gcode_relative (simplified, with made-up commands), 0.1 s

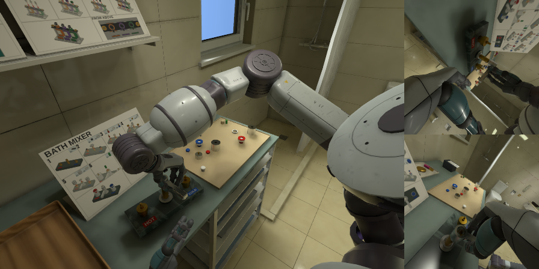R 667 85 949, 0 0 -100, -2 -100 0, 16, tips 21 36 153, 34 72 155, 9 73 154. L 503 179 972, 7 -85 52, -45 44 78, 119, tips 21 14 152, 30 -130 154, 6 -130 154. Base. Camera 236 388 1504, 56 -61 -56, -75 -67 -1

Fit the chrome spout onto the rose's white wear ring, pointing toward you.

T1 G91 G1 X2.2 Y-0.5 Z-3.3 A0.0 B0.0 C-0.5 S1.7
